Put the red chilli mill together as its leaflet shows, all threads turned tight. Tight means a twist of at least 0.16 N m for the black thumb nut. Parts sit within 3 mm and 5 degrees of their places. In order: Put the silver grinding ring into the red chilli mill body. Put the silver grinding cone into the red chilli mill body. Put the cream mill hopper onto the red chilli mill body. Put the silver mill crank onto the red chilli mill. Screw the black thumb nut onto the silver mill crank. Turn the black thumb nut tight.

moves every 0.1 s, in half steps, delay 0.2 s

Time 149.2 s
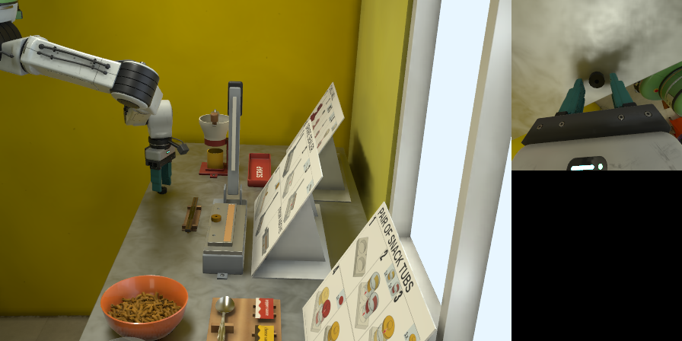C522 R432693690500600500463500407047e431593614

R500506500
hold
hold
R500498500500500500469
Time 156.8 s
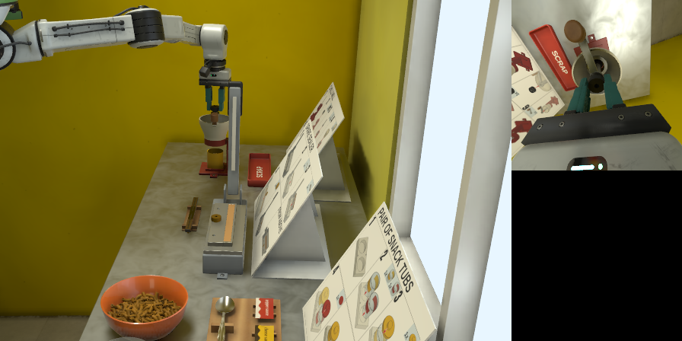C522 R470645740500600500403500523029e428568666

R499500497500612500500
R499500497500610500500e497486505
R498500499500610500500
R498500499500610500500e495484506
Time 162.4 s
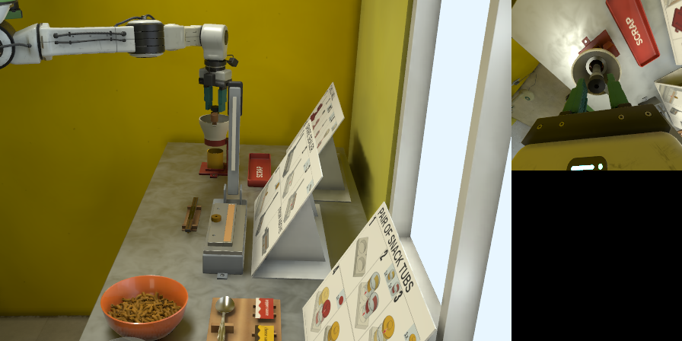C522 R470645740500600500588500453039e429575665

R500500500500578500500e502486501
R500500500501600498500
R500500500500610500500
R500500500500612500500e497492501
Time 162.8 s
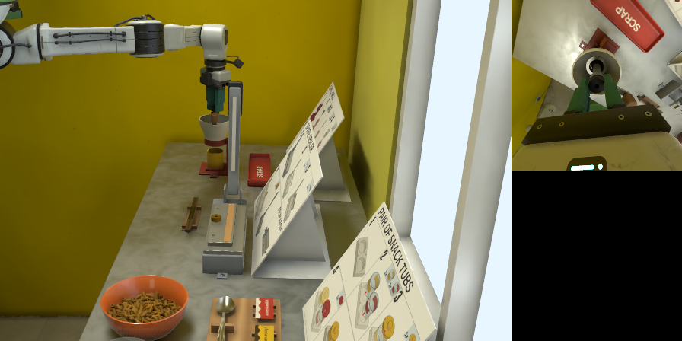C522 R470645740500600500565500424029e429574665

R500500500500612500500
R500500500500612500500e498490504
R500500500500612500500
R500500500501614498500
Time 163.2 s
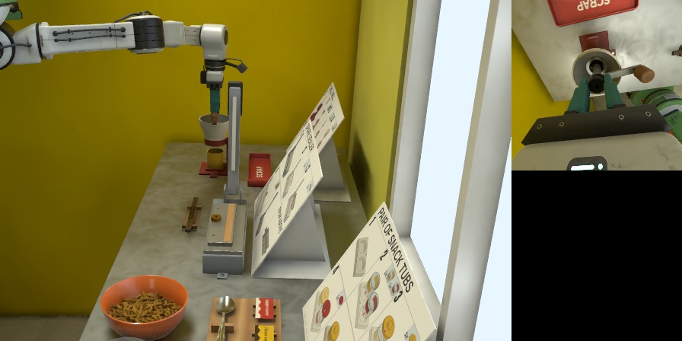C522 R470645740500600500490500400029e429572665

R500500500500614500500e498490504
R500500500500612500500
R500500500500612500500
R500500500500612500500e496488503
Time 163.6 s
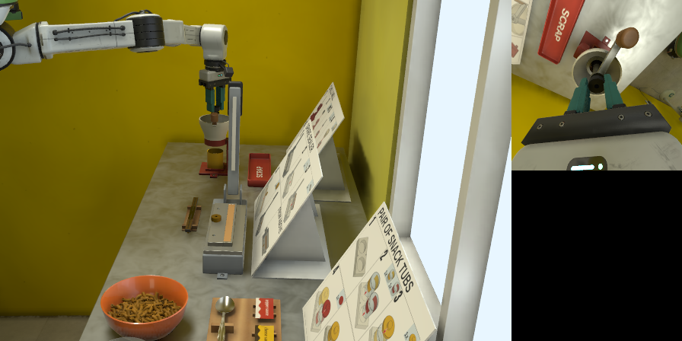C522 R470645740500600500427500432029e429571666

R500500500500612500500
R500500500500612500500
R500500500500614500500e496488503
R500500500501614498500
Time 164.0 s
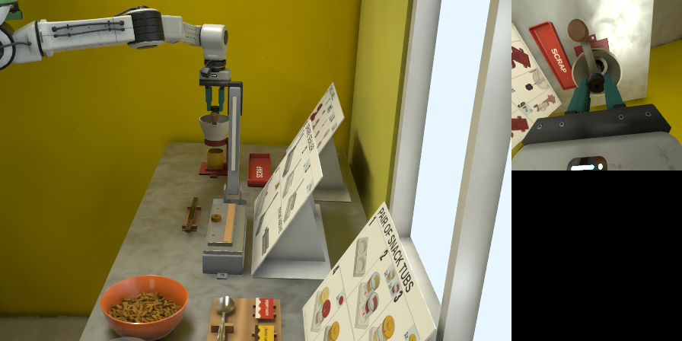C522 R470645740500600500400500507029e428569666

R500500500500612500500
R500500500500612500500e495488504
R500500500500612500500
R500500500500612500500e494484511
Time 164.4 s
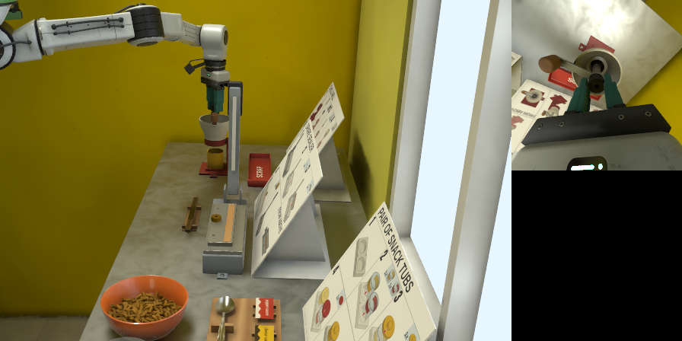C522 R470645740500600500438500578029e428567667

R500500500500612500500
R500500500501614498500
R500500500500614500500e495488509
R500500500500612500500
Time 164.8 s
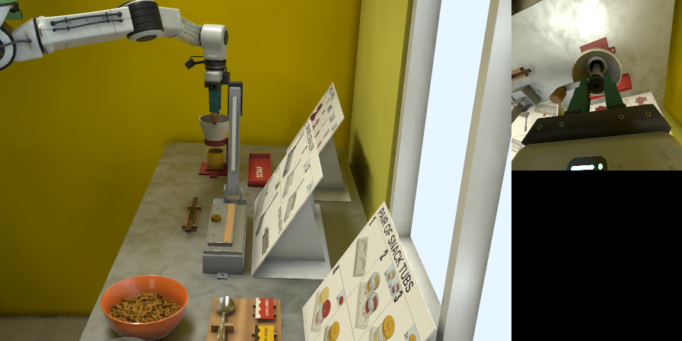C522 R470645740500600500525500597029e427564669

R500500500500612500500e492482512
R500500500500608500500
R500500500498588499500
R500500500500562500500
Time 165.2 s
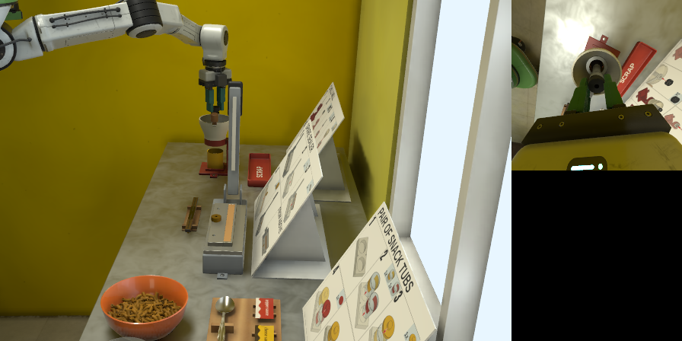C522 R470645740500600500588500547029e426561670

R500500500500534500500
hold
hold
hold
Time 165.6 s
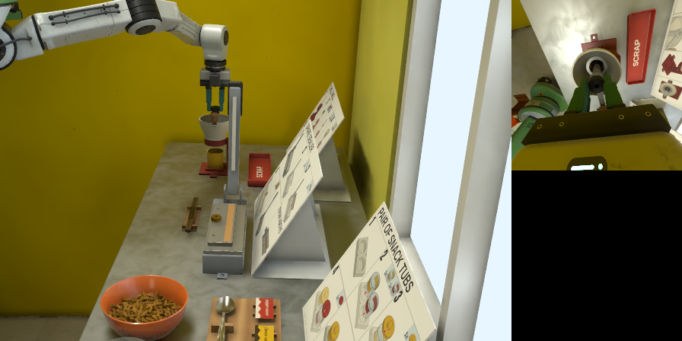C522 R470645740500600500600500501029e425560672

R500500500500494500510
R500500500500486500500
R500500500500468500500e498498499
R500500500500448500500
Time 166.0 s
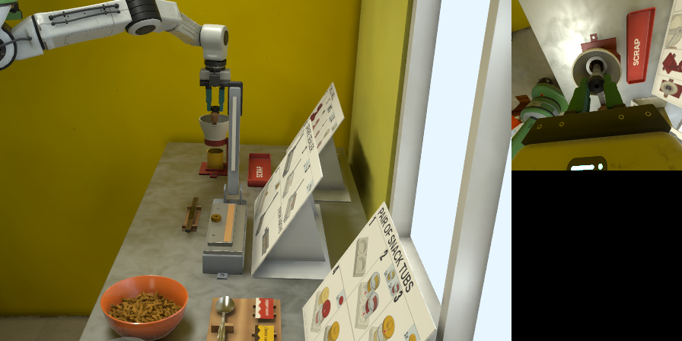C522 R470645740500600500600500502029e425560672

R500500500500422500500
R500500500500400500500e504510488
R501498498500390500500
R501498498500388500500
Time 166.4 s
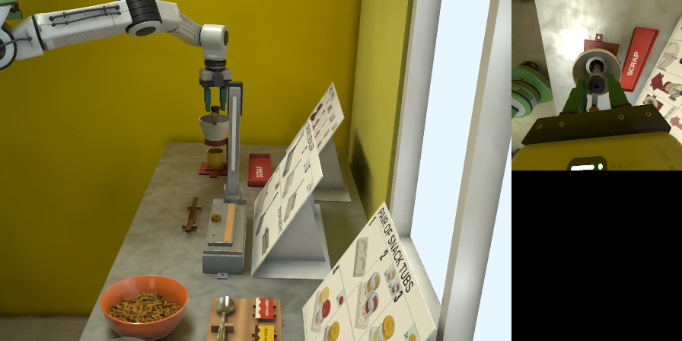C522 R470645740500600500596500530039e426561671

R499500497500388500500e507514490
R497500501500388500500
R499498502500388500500e504514493
R500500500500388500500e503508495
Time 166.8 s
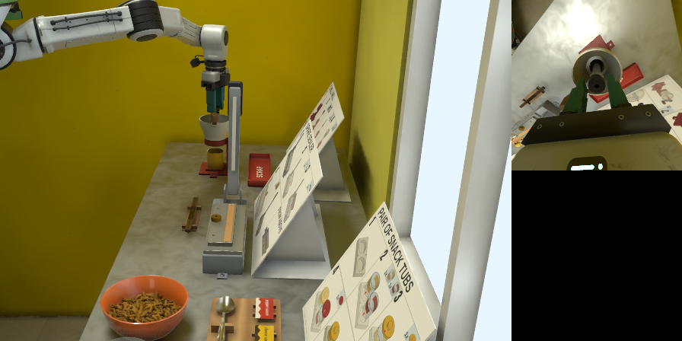C522 R470645740500600500536500593039e427564669

R501500498500388500500
R500500500500388500500
R500500500498388499500e502512496
R498498499498386499500
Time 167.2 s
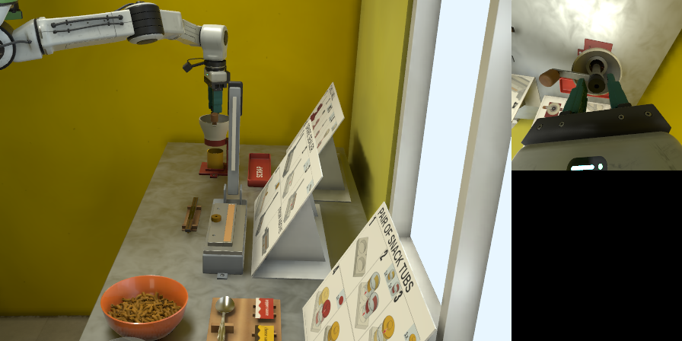C522 R470645740500600500456500590039e428566667

R500498500500386500500e501504498
R500500500499388502500
R500498500500388500500
R498500499500388500500e504510497
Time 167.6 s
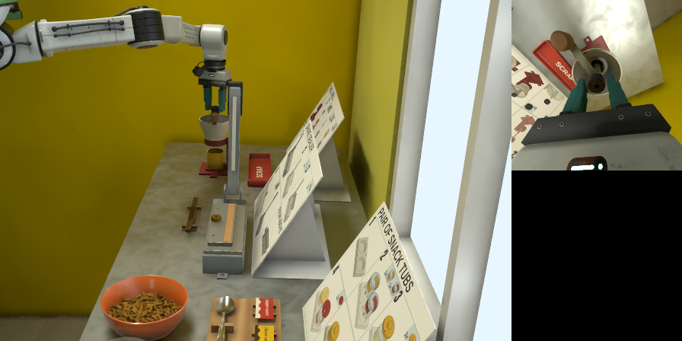C522 R470645740500600500404500528039e428568666

R501500498500388500500
R499498502500388500500e500504500
R500500500500388500500
R500500500500388500500
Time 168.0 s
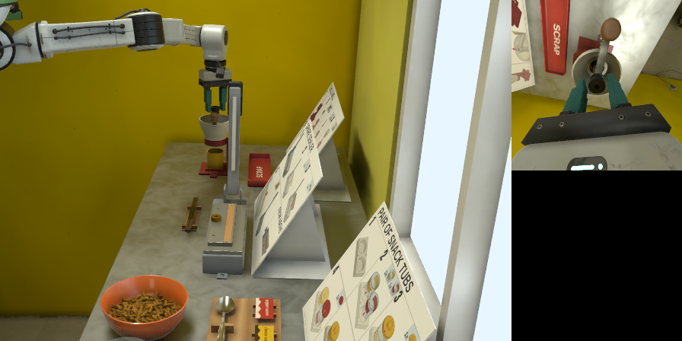C522 R470645740500600500414500449039e429571666

R498500499500388500500e503508499
R500498500500388500500
R500498500500386500500e500504500
R500500500500386500500
